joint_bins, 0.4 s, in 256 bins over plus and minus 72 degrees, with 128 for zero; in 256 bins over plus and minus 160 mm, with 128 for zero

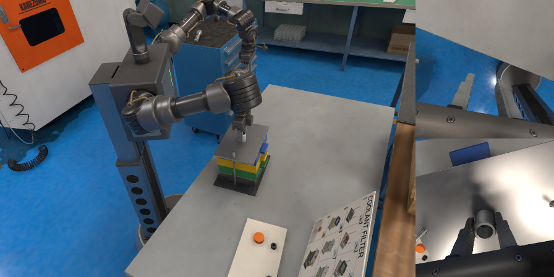R joints 109 15 -109 119 -69 10 36, 433 -104 212, 0 0 -100, 38 92 0, 32. L joints 125 45 -126 108 -73 20 -52, 498 360 277, 0 0 -100, -35 -94 0, 35. Torso joints 796. Base. Camera 379 -1093 1041, -8 76 -64, 100 2 -9

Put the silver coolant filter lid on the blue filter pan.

128 128 128 128 128 128 128 106 128 128 128 128 128 128 128 82 128 128 128 128
